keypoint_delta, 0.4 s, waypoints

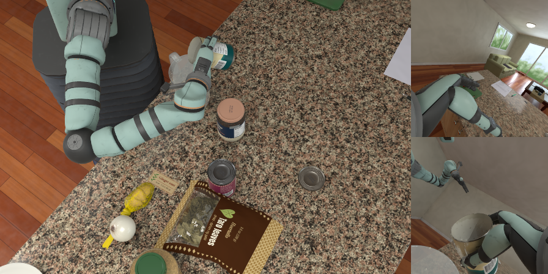R -57 994 788, 9 65 75, 37 -72 58, 65, tips 12 -1 105, 17 77 105, 3 77 105. L -80 797 1175, 43 46 -77, -84 -10 -53, 81, tips 13 10 103, 18 -89 104, 3 -89 105. Camera 1205, -5 88 47, 100 6 0

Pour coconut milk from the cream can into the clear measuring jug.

R500500500505489508494510491t502534497i500476498m501487498 L500500500500500500500500500
